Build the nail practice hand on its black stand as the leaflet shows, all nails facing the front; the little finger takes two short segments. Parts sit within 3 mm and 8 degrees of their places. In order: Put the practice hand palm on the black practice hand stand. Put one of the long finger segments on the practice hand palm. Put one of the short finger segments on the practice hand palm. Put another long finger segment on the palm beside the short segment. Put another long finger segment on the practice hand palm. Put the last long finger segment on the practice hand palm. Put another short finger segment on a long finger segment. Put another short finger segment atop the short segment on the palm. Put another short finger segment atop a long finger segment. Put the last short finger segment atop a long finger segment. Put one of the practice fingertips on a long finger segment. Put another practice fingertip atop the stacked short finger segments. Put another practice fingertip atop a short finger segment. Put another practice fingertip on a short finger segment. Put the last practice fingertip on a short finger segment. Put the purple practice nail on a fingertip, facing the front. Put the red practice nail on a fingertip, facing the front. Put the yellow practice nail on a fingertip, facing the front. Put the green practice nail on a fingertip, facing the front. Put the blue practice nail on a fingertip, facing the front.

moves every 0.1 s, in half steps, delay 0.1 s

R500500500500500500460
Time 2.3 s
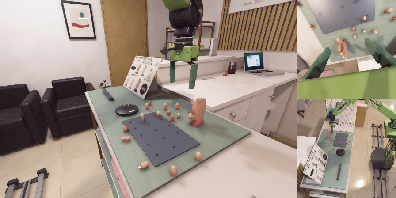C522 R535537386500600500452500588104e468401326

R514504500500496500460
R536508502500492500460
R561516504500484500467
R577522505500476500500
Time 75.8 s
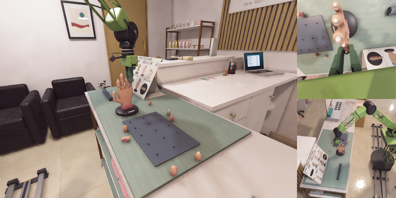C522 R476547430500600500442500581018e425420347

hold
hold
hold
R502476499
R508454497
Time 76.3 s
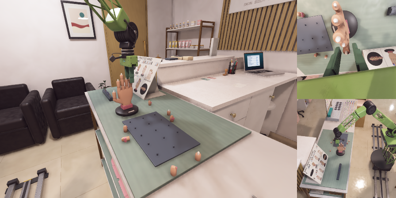C522 R476547430500600500442500581033e425420347

R526440489
R551450482
R569488473
R578530472
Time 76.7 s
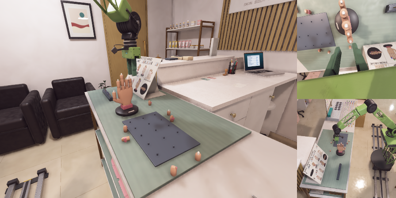C522 R482536427500600500442500581033e426417343

R579562474
R575566472
R574566473
R575568472
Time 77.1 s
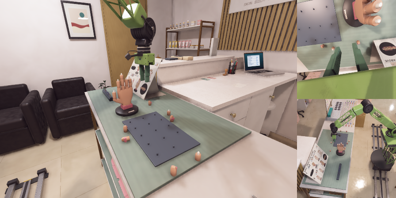C522 R500548421500600500442500581033e441427343

R574570473
R572568474
R568566475
R562566476
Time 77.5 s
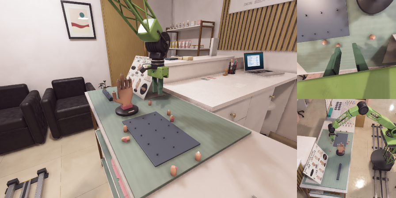C522 R514561415500600500442500581033e450435343

R551558482
R537550486
R521538492
R512526496
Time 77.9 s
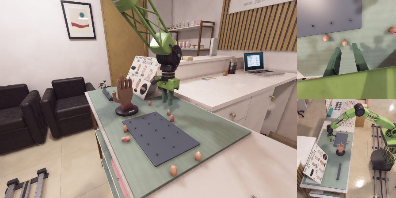C522 R525574411499600500442500581033e459444343

R504514499
hold
hold
hold
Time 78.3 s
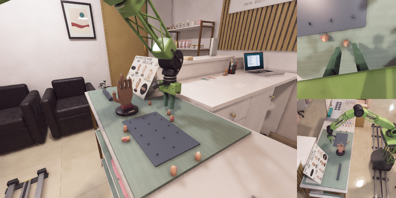C522 R527577411500600500442500581033e461447344

R499514498
R500526497
R502536499
R500536500
